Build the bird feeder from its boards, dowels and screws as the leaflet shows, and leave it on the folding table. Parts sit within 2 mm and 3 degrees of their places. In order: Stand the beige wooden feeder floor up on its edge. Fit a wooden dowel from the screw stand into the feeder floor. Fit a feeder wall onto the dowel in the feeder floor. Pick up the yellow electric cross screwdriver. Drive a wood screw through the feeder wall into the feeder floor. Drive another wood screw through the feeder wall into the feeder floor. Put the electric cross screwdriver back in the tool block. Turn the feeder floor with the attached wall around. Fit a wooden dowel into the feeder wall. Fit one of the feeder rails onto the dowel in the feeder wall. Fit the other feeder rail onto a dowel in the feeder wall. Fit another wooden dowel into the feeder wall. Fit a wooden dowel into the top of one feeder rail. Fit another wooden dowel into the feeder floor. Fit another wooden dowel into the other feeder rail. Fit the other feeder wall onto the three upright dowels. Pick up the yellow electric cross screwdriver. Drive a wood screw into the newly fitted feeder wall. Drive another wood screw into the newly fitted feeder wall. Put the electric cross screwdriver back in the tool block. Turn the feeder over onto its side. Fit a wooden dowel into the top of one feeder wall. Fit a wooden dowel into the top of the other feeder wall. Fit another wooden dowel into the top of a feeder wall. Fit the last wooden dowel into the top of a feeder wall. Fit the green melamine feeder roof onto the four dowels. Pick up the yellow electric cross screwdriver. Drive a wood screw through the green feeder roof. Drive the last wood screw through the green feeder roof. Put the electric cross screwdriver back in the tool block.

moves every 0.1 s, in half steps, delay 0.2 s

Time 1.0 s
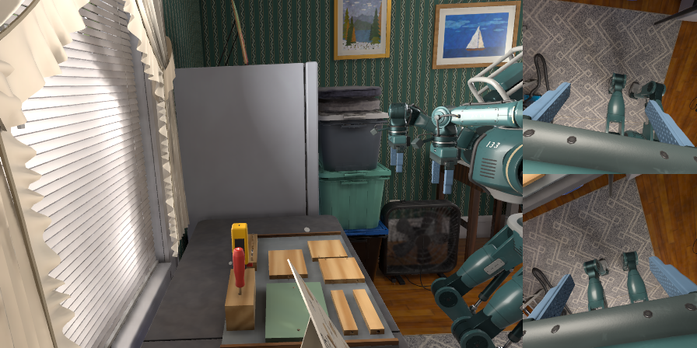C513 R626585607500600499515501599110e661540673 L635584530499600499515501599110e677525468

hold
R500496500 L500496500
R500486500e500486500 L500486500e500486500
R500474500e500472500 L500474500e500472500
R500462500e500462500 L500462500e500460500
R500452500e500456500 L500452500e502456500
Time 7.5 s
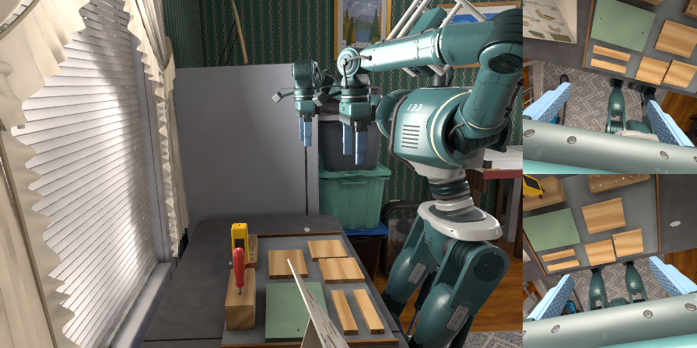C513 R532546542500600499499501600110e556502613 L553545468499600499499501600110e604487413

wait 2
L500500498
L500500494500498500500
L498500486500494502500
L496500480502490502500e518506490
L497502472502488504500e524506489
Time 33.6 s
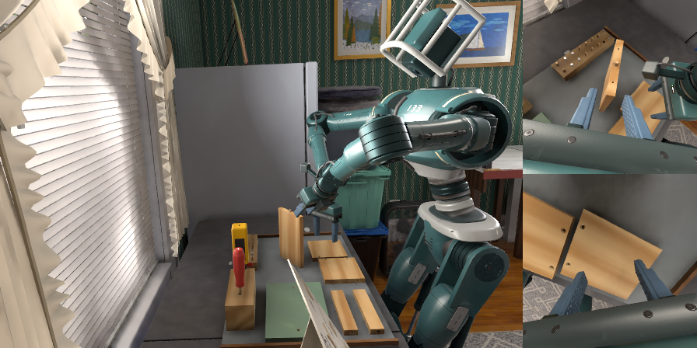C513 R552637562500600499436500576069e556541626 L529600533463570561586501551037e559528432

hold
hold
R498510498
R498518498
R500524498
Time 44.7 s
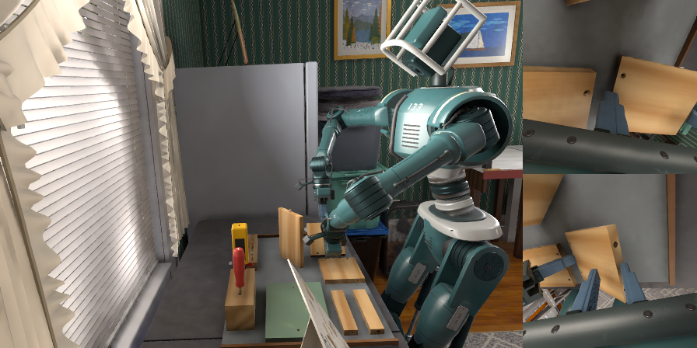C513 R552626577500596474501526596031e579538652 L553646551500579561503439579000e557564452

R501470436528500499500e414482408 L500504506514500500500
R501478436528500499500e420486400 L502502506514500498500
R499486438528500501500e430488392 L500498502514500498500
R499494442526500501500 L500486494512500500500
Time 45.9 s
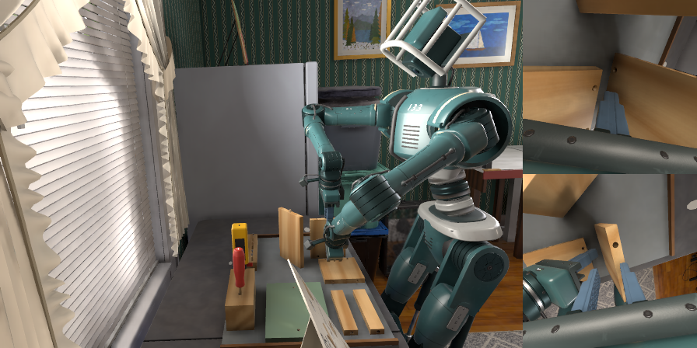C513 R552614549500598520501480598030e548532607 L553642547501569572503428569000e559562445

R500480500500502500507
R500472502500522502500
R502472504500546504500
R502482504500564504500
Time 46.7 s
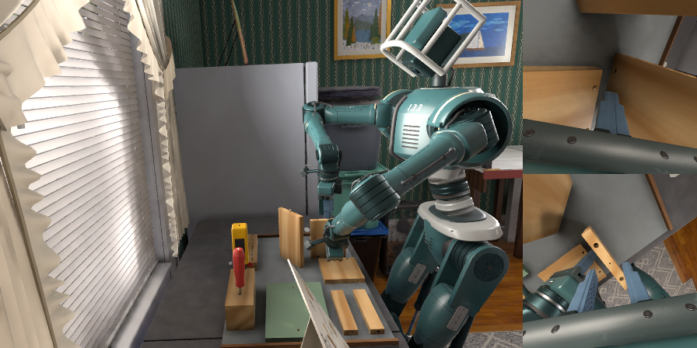C513 R552609550506598519541481589037e549530610 L553642547501569572503428569000e559562445

R502498504502576506500
R500498502500576508500
R502500502500576508500
R502500502500576506500
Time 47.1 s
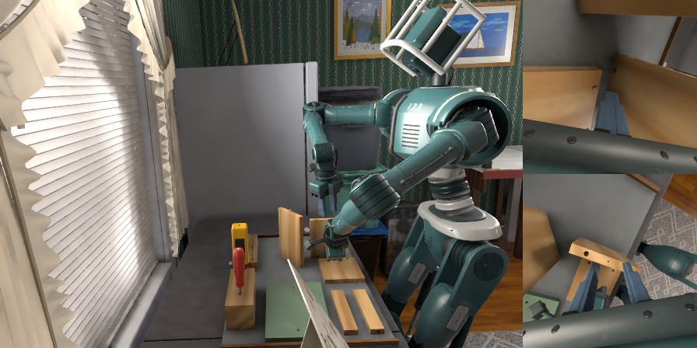C513 R553608551511598514587483547037e550530615 L553642547501569572503428569000e559561445

R500500502500574506500
R500500504500576506500
R500500504500576506500
R500500502502576506500
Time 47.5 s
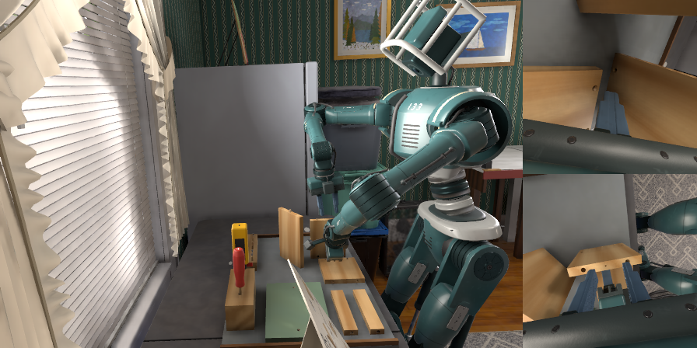C513 R553608551513599508599487501037e552531618 L553642547501569572503428569000e559561445

R498500502502574508500e506496516
R498500502500576508500
R498498504500576506500
R498498504500576506500
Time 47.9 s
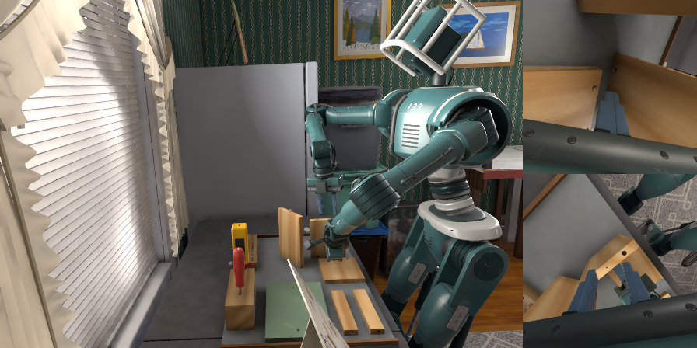C513 R552608552510599501582492443037e554532623 L553642547501569572503428569000e559562445

R498500504502576506500
R498500504502576506500
R498500504500572506500e506498510
R498500504500560506500
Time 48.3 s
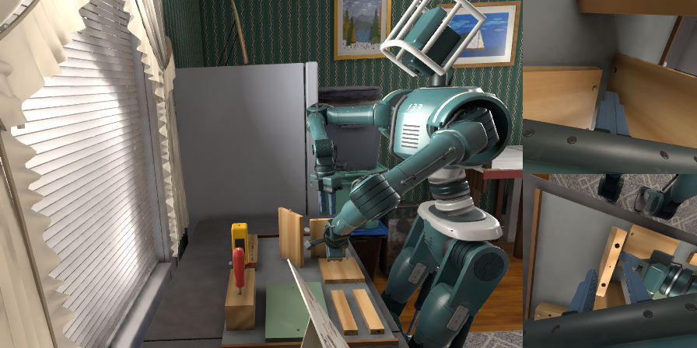C513 R552608553506600497540495408037e556533626 L553642547501569572503428569000e559561445

R498500502500544504500
R500498500500524502500
hold
hold
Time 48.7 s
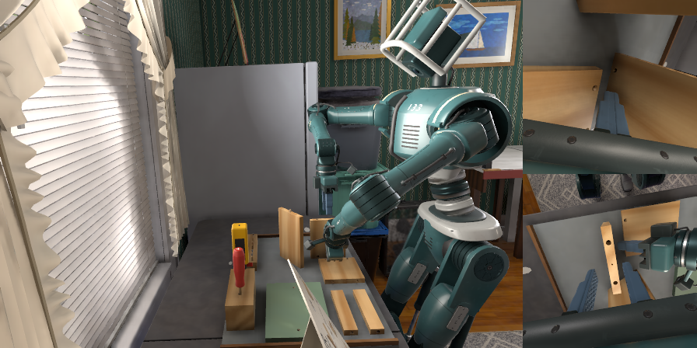C513 R552608553501600496502496400037e556533628 L553642547501569572503428569000e559562445

hold
R500512500
R500524500502500500500
R500540500
R500550500
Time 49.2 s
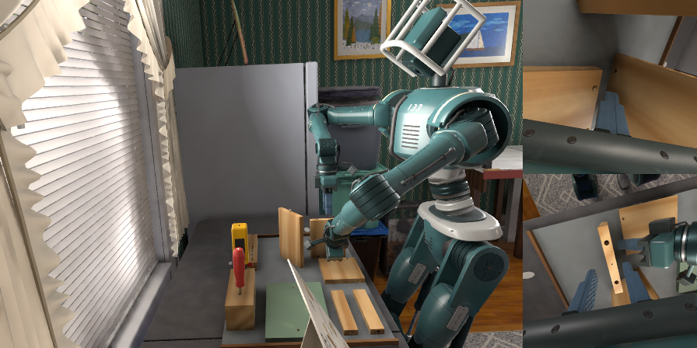C513 R552608553501600496500496400037e556533628 L553642547501569572503428569000e559562445

R500556498
R500556498
R500546498
R500532500
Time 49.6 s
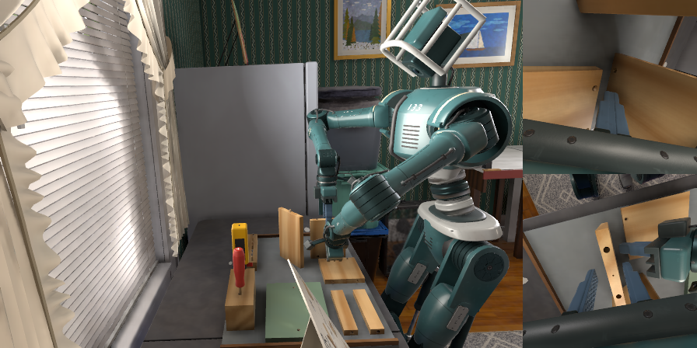C513 R552620553501600497500497400037e555540625 L553642547501569572503428569000e559562445

R500516500500500502500
hold
hold
R500500500500500500462
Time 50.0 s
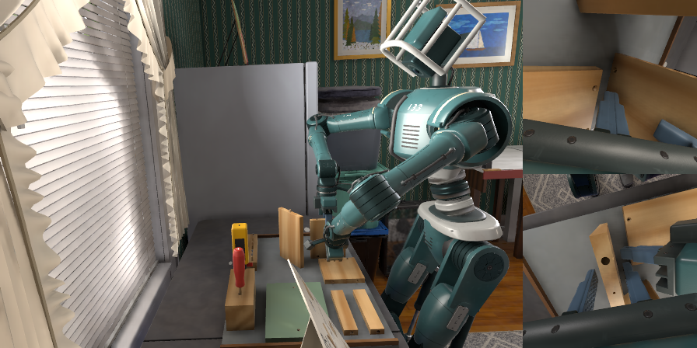C513 R552626553500600497500497400037e555543624 L553642547501569572503428569000e559562445

Re498492500
hold
hold
hold
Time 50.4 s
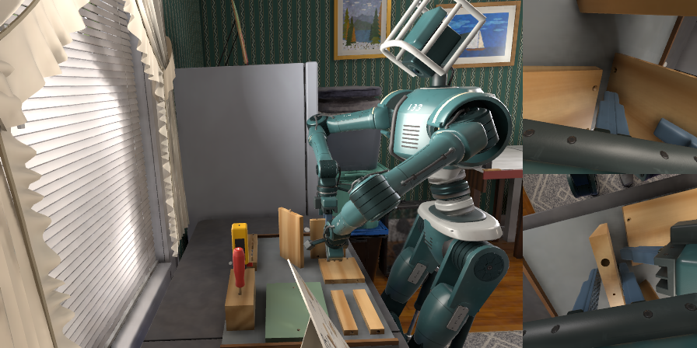C513 R552626553500600497500497400024e555543624 L553642547501569572503428569000e559562445

hold
hold
hold
R500490500 L500488490
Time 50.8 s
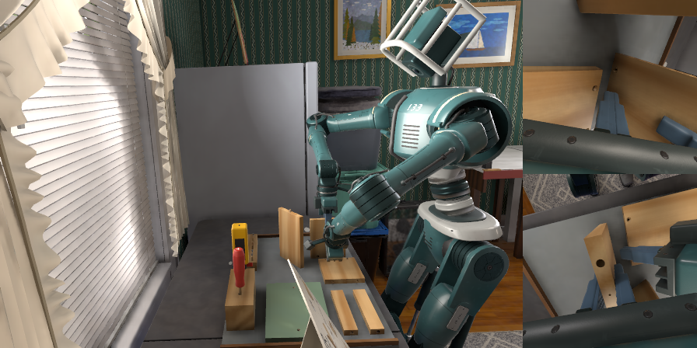C513 R552626553500600497500497400015e555542624 L553642547501569572503428569000e559561445

R502474500 L498472478
R510444500494498498500 L489452454496504504500
R524418503490494496500 L481440434492508510500
R534400507484490494500 L474432421492510514500e509414440
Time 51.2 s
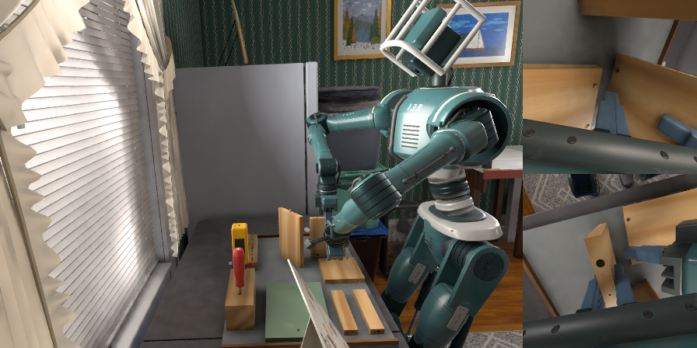C513 R552623553500600497500497400014e555541625 L553640545501569572503428569000e559559442

R542392507480488492500 L472430415490512514500e527430431
R542386507474486489500 L468430411490514514500e540440429
R538384507470486489500 L466430411490514514500e547448431
R526382505462484487500 L464430413488516514500e549454439
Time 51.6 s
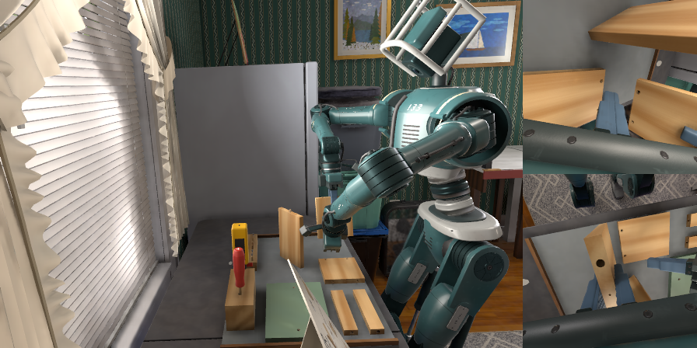C513 R560601554506599484507483402014e564530638 L547625527499575567515434574000e563540426

R516380502454484485500 L462432413486516516500e551462445
R498380496442484485500 L460432413486518516500
R482386492430486485500 L458434411486518516500
R464402487424494486500 L454434411486520516500e541470471
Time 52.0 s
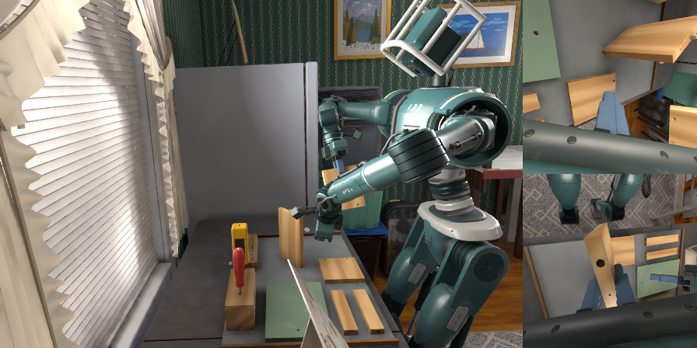C513 R564579555515591462514460409014e575527649 L540612510497579561528442577000e571533417

R448418485422502488500e543532525 L450436413484522518500e532468479
R434438485424514492500 L446436417480526518500
R426454486426524494500 L442438421478530520500
R424476488432534497500 L433440431472538521500
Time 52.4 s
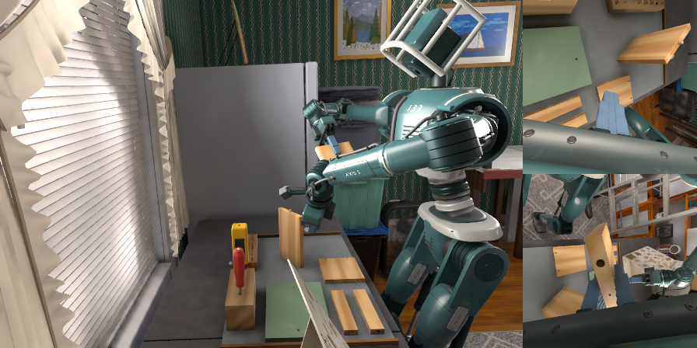C513 R558558553525559423513419442014e586532657 L530598492495585552545455577000e581527410

R420492492436544499500 L427444448467548523500
R424514498446554499500 L434458495464556521500e441462553
R432534505456560497500e536556505 L449476539464556519500e428462570
R454546507472556497500e536552503 L471490559472544513500e437472567
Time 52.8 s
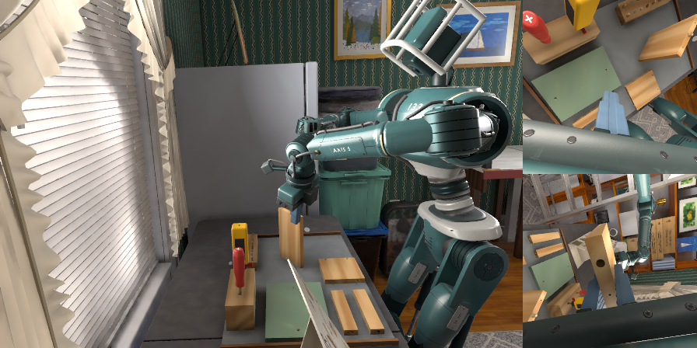C513 R542552551505514401503401486014e592542658 L517586477494593536570478568000e579522411

R472550507486546498500 L489498560482530506500e453484555
R484546506492538500500 L499502556488522504500e463488547
R490546506494536500500 L501504558490520502500e467488547
R498554508496536498500 L503504558490516502500
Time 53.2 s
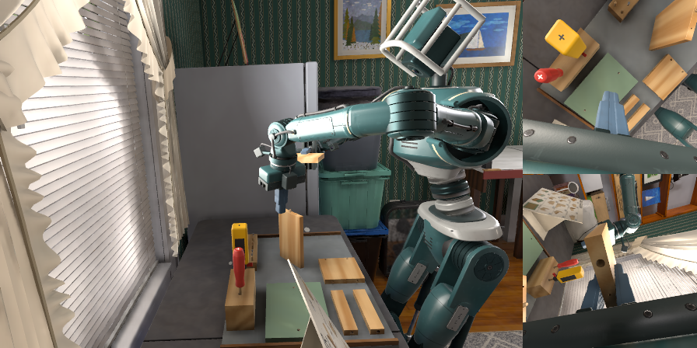C513 R532561552467492406501400508014e599553659 L510583487494598519590497544000e567516424

R506558508500536498500 L505502556492514502500
R510558510504536498500 L507502556494514502500
R512560510504536496500 L509504560494516500500
R522576514508540496500 L512506576492518500500
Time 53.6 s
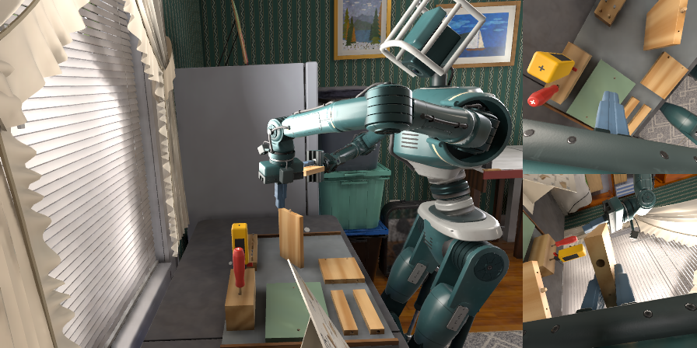C513 R531573554441492420503400508014e616575652 L510583500495599512595501531000e559514436

R530590517512546494500 L516506590490520500500e466492583
R530586517510540494500 L520506600490520500500e468492593
R520572510506526496500 L524504607490520500500e472498601
R508550504504512498500 L526506611492520498500e478504604
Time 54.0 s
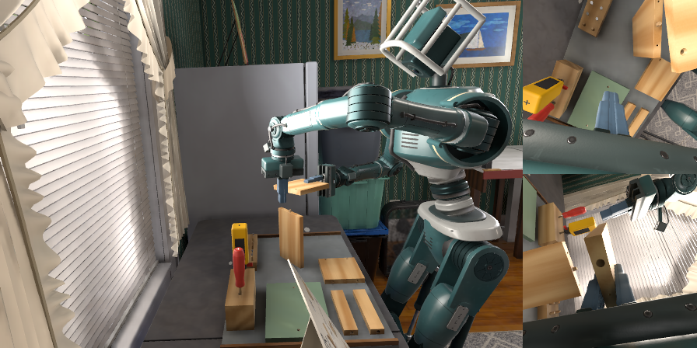C513 R535587557422498437501400502014e637590637 L513584515496600508598502519000e554513447

R502530500 L526506611492520498500e486506608
R502514498 L522504594494516498500e492508594
L519504570494512498500
L509502538498508500500
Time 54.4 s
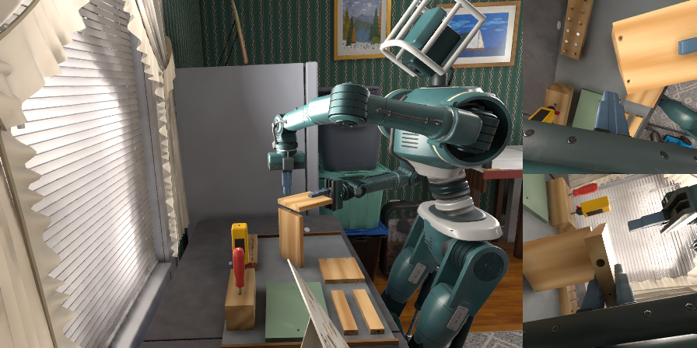C513 R538599558415502448499400498014e649595625 L518586540498600500600502503000e549514474

L504502512
hold
hold
R498500502498502502500 L500510500
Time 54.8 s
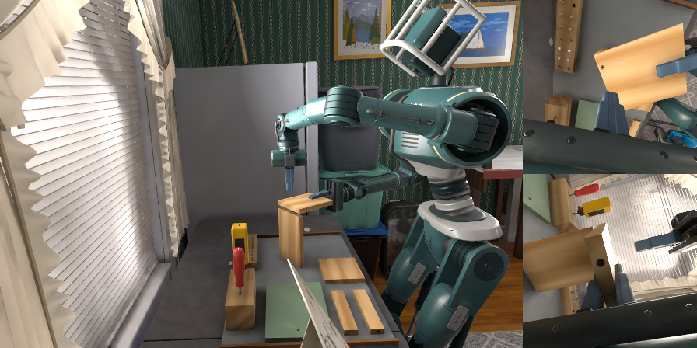C513 R538600558415502447499400498014e649595625 L520586547499600499600501498000e549515479

R498502500 L498524498
R498506500 L498540498
R500506498 L498548498
R500504500 L498544498500498498500
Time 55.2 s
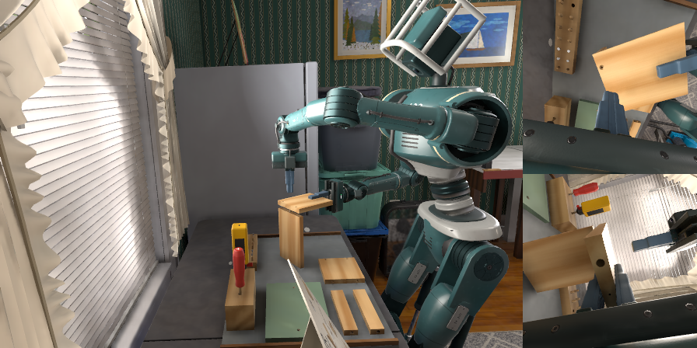C513 R538600558415501448499400499014e649595624 L520589547499600499600501498000e548517479

R500504500 L500534498
L500522500500500500500e500506504
R500502500 L500514500
R500504500 L500508500
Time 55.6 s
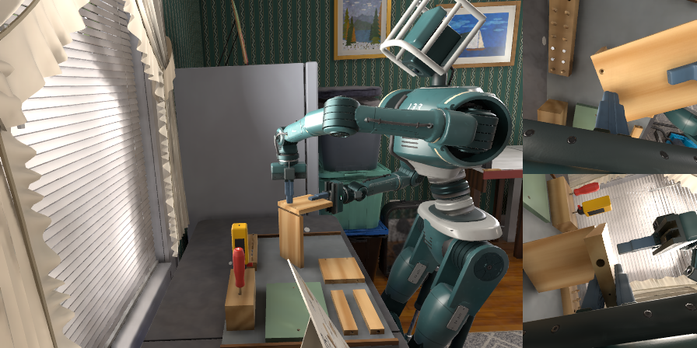C513 R538601558415501448499400499014e649595624 L520597546500600499600500499000e548521479

R500508500 L500510500
R500508500 L500514500
L500518500
L498522500
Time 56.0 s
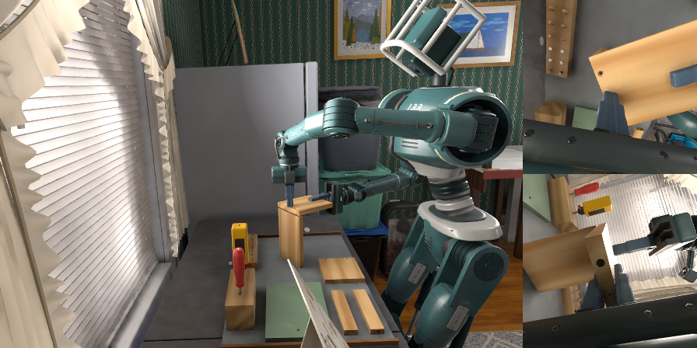C513 R538602558415500448500400499014e649595624 L520600547499600499600501499000e548522480

L498526500
L498528500
L498532500
hold
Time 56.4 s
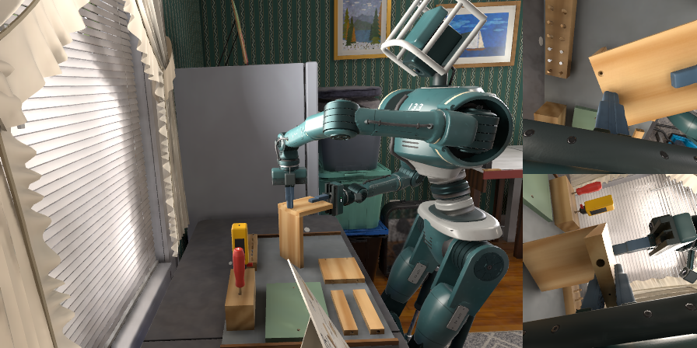C513 R538603558414502448499400498014e649595624 L520601547499600499600501499000e548523480

hold
R498500500498500502525
hold
hold
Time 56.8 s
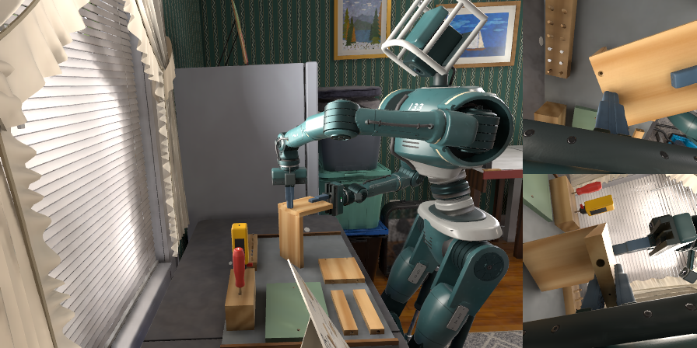C513 R538603558414501448499400498014e649595624 L520601547499600499600501499000e548523480

hold
hold
hold
R506500506
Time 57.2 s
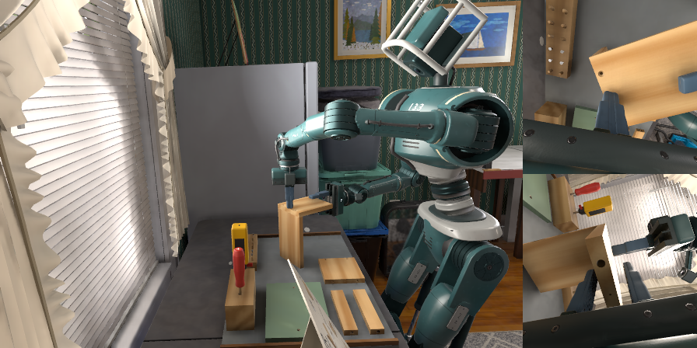C513 R538602558414500448500400499039e649596624 L520601547499600499600501499000e548523480

R520500516
R537502529502498500500
R555504543502496502500
R543512555508486512500
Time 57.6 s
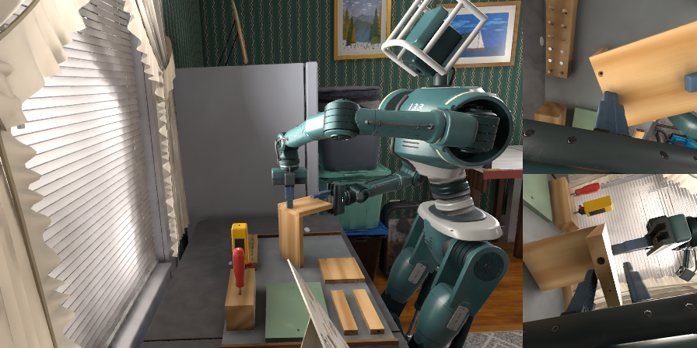C513 R542602560415500448500400499039e654592627 L520601547499600499600501499000e548523480

R507520566517468530500
R476526572527454545500
R464526571529450549500
R463524565529450549500
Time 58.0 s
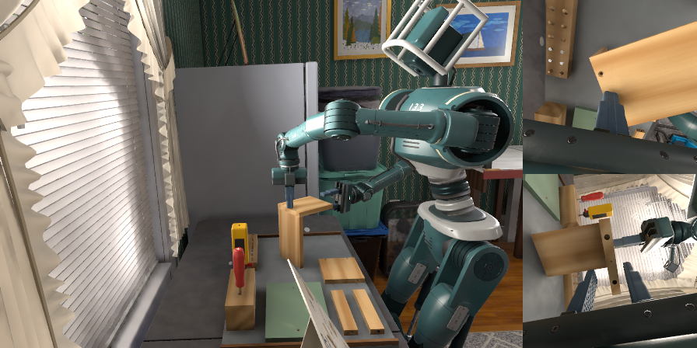C513 R549604570421495438511401493039e652582639 L520601547499600499600501499000e548523480

R463522561529450547500
R463520553531450547500
R461520545531450547500
R459518535529450549500
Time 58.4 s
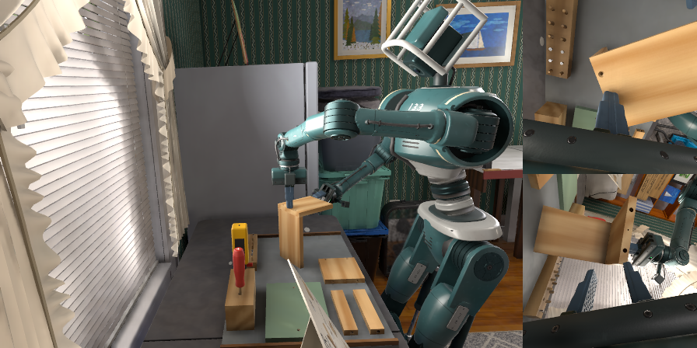C513 R541609585457489410553417484039e623577651 L520601547499600499600501499000e548523480

R455516527529450549500
R454514515531450547500
R450512505531450547500
R448512489531450549500
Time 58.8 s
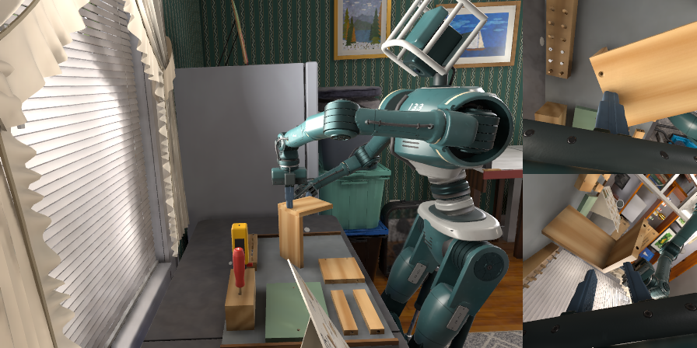C513 R533613593494501400583444494039e600580644 L520601547499600499600501499000e548523480

R449514471529450549500
R447516451529452547500
R445520431529452545500
R450522413529456543500
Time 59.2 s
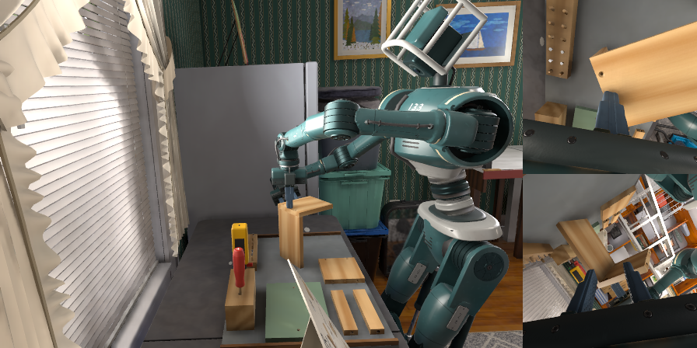C513 R523615589526526407595474519039e576575631 L520601547499600499600501499000e548523480

R456524403525462539500
R466522409519470530500
R474518427514480520500
R483514454508488512500
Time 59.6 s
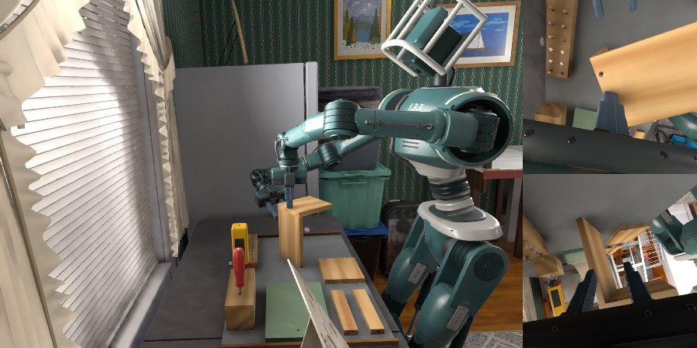C513 R514619573540550423590494543039e564571619 L520601547499600499600501499000e548523480

hold
hold
R496504502
hold
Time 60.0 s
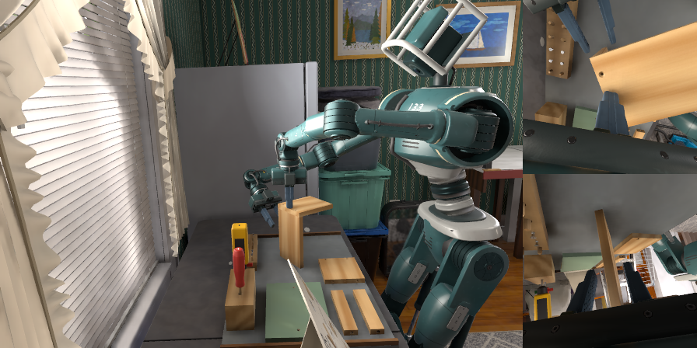C513 R511621562542559431585500552039e559569610 L520601547499600499600501499000e548523480

hold
R500508494
R504516486
R511526476
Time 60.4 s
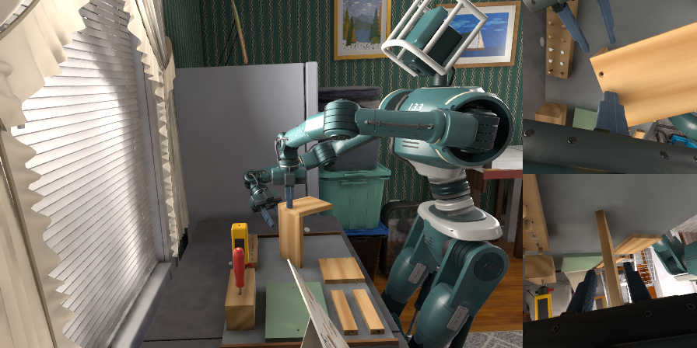C513 R511621562542559431585500552039e559569610 L520601547499600499600501499000e548523480

R515532470500502498500
R517534466
R517532466
R513526472
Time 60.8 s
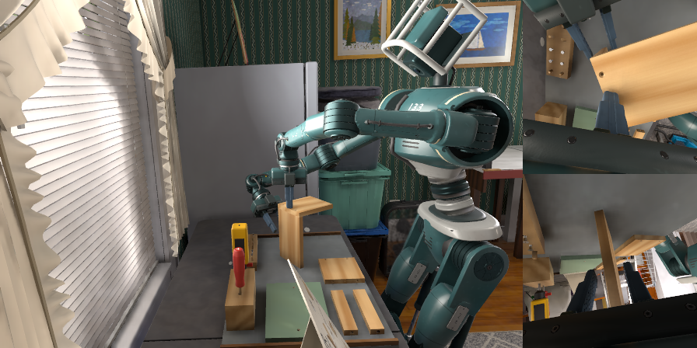C513 R514627557542559431586500551039e561573609 L520601547498600499600501499000e548523480

R508518482
R504510492
R500506498
hold
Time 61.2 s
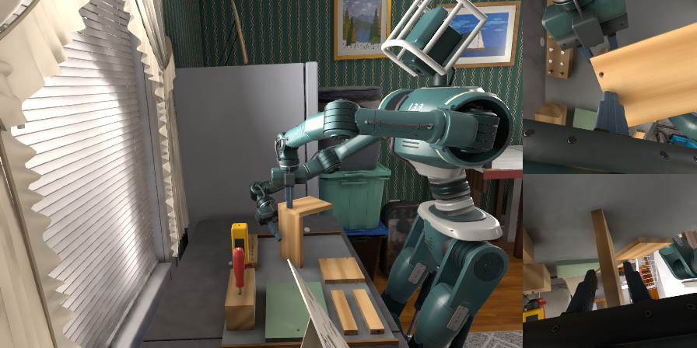C513 R517631552542559431586500551039e562575608 L520601547498600499600502499000e548523480

R496502500500500500460
hold
hold
hold
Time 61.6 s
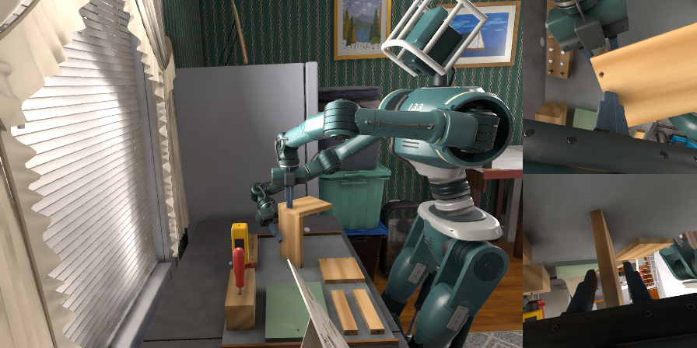C513 R517631551542559431586500551037e562576608 L520601547498600499600502499000e548523480

hold
hold
hold
hold
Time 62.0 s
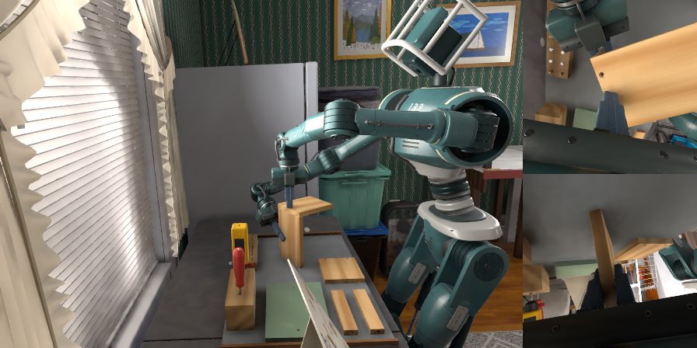C513 R517631552542559431586499552015e562576608 L520601547498600499600502499000e548523480

L502520498
L502504496
L500474492500496500500
L492446482504486502540e505460472
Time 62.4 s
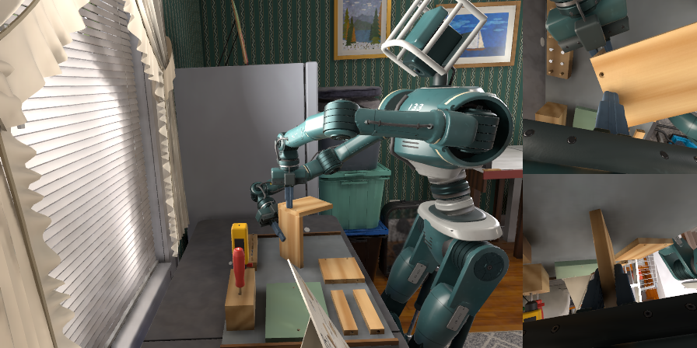C513 R517631552542559431586499552015e562576608 L520601547499600499600501499000e548523480

L475450453508462506540
L458476423512438510540
L450492411514428514540
L448494409514426514540e516478416
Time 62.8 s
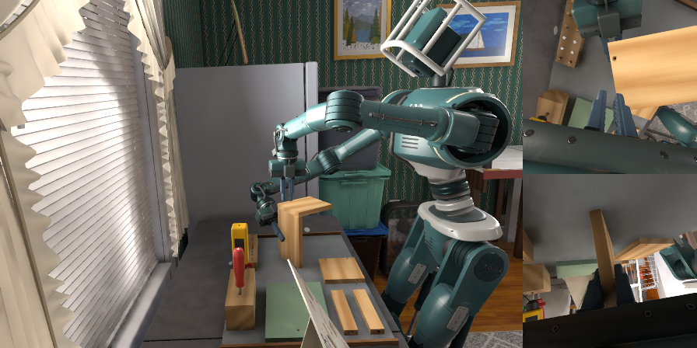C513 R517631551541559431586500551015e562576608 L516593540495600502598504518016e548517474

L448494407514424514538e520480422
L448494405514426514500e522484428
L450496407514426514500e521488438
L448494405516426514500e523488442
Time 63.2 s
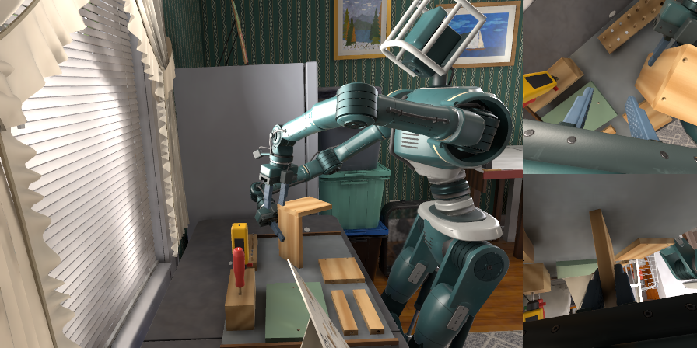C513 R517631551541559431586500551015e562576608 L505591520482598507574509567052e551513456

L448494405516426514500e523494446
L452494407514428514500e519496458
L462496423510440512500
L471496443508456508500
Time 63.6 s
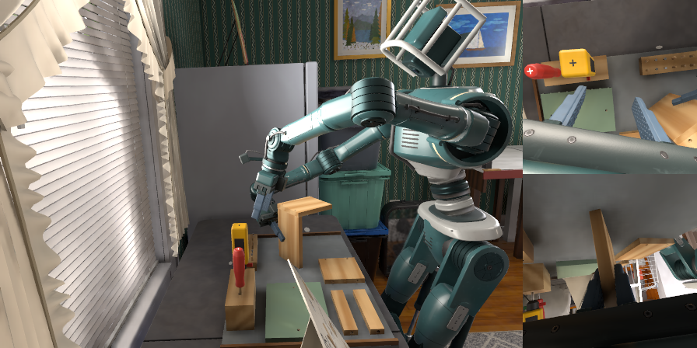C513 R517631551541559431586500551015e562576608 L493589498467594503522505597068e557511442

L485498472504476504500
L494500490
hold
hold
